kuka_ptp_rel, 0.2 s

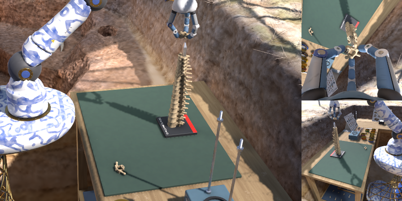R joints -1 38 0 40 0 96 0, 631 8 426, 9 0 -100, 100 1 9, 37, tips 0 -27 146, 24 14 146, -22 12 146. Torso joints 575. Base. Camera 48 -1508 1110, 25 82 -52, 96 -26 6

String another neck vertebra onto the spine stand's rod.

PTP_REL {A1 -0.47, A2 1.55, A3 0.03, A4 -2.30, A5 -0.08, A6 0.76, A7 0.48}
GRIP(21.9)
